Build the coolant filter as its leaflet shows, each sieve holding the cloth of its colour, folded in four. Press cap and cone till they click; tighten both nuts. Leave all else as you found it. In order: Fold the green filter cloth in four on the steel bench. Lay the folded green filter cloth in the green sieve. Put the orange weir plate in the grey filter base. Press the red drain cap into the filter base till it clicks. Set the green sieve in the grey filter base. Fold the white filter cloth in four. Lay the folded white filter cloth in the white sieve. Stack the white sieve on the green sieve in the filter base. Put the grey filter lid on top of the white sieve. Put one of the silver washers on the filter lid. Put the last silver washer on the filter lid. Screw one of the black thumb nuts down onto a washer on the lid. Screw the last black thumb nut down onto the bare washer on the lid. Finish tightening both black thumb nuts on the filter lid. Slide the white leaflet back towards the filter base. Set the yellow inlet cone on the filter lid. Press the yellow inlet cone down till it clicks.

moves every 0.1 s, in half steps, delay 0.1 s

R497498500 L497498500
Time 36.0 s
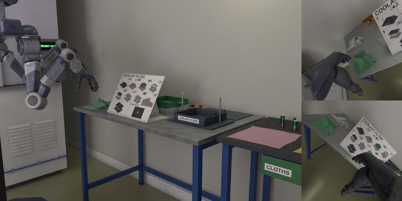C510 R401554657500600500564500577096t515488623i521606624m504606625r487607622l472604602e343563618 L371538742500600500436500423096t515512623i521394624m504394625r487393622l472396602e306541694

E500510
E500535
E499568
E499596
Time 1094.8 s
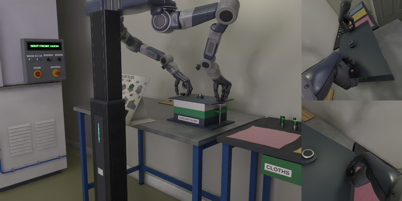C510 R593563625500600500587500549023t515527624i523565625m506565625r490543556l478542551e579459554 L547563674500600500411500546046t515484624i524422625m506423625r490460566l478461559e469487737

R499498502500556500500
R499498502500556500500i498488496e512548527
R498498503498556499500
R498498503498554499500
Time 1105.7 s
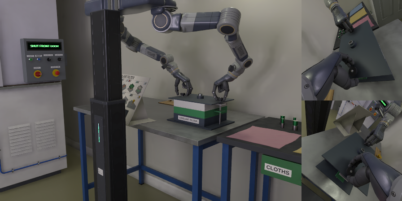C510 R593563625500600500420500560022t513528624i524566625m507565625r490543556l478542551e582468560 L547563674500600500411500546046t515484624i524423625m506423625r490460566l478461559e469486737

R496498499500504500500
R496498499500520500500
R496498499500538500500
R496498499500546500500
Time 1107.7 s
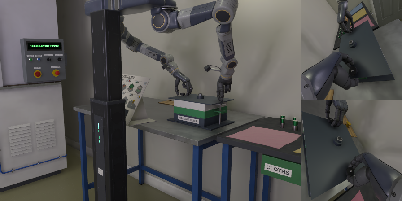C510 R593563625500600500519500598021t512529624i523565625m507564625r490543556l478542551e575455549 L547563674500600500411500546046t515484624i524423625m506423625r490460566l478461559e469486737

R495498503500524500500
hold
Rt516536484
R493498502500502500500
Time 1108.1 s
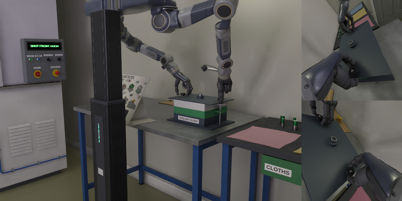C510 R594563625500600500528500596021t512529624i523565625m507564625r490543556l478542551e576453551 L547563675500600500411500546046t515484624i524422625m506423625r490460566l478461559e469486737

hold
hold
R492498504500520500500
R493498505500540500500t517536483
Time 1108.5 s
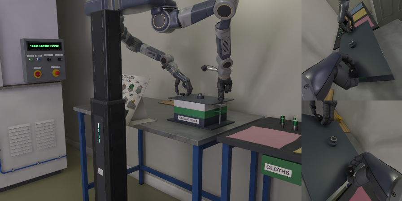C510 R594563625500600500531500595021t512529624i523565625m507564625r490543556l478542551e576453551 L547563675500600500411500546046t515484624i524423625m506423625r490460566l478461559e469486737

R493498505500546500500e517482536
R493498505500546500500e511498519
R493498505500546500500e509512512
R492498504498544499500e508518506
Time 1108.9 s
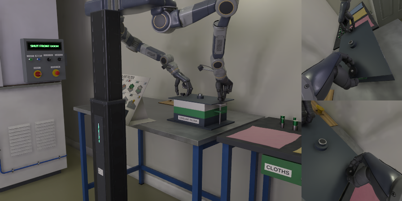C510 R594563624500600501560500580021t512529624i523565625m507563625r490543556l478542551e578450556 L547563674500600500411500546046t515484624i524423625m506423625r490460566l478461559e469487737

R492498504498528499500e506514505
R492498504499512502500e503508505
Re503502505
hold
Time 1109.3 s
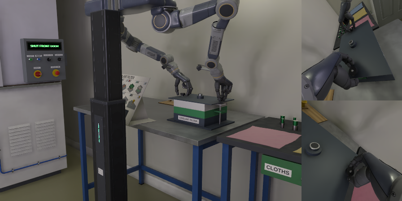C510 R594563624500600500573500568020t511529624i523565625m507563625r490543556l478542551e579452556 L547563675500600500411500546046t515484624i524423625m506423625r490460566l478461559e469486737

R492498507500502500500
R492498507500518500500e503518500
R492498507501536498500e498544486
R492498507500546500500e496560482
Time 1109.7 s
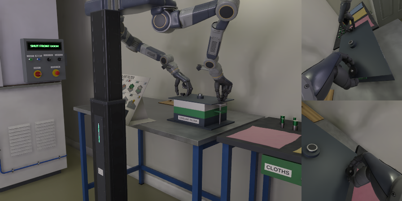C510 R594563624500600500579500561020t511529624i523565625m507564625r490543556l478542551e579454555 L547563674500600500411500546046t515484624i524422625m506423625r490460566l478461559e469486737

R493498505500548500500e495568483
R493498505500548500500e498566496
R495498503500546500500
R495498503500530500500i497482493m497482491
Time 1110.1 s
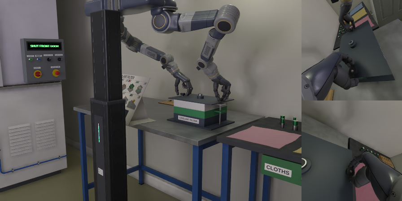C510 R593563625500600500596500528020t506530623i524565625m508565625r490543556l478542551e578469552 L547563675500600500411500546046t515484624i524423625m506423625r490460566l478461559e469486737

R495498503500514500500
hold
R492496514t519533484i497480492m500496499
Rt514527488i498483494m501499500
